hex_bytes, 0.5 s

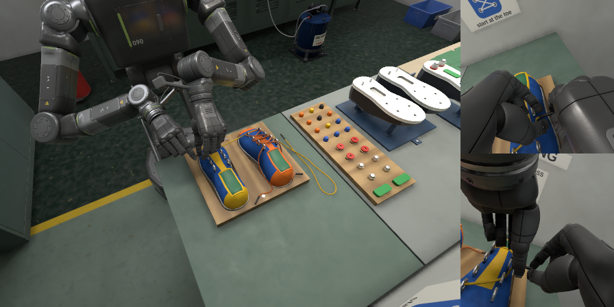R -124 492 372, 54 72 -44, 25 -63 -74, 0, tips 15 39 125, 16 54 126, 7 44 66, -10 41 59, -22 41 53. L -99 492 380, -21 94 -28, -54 12 83, 4, tips 15 -33 124, 16 -60 125, 7 -44 74, -10 -40 66, -22 -39 60. Base. Camera 604, -3 80 61, 100 4 0

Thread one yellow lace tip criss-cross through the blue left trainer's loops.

800800800800800800FFF800800800800800800800800800800800800800800800800800800800800800FFF80179780280E857802800800800800800800800800800800800800
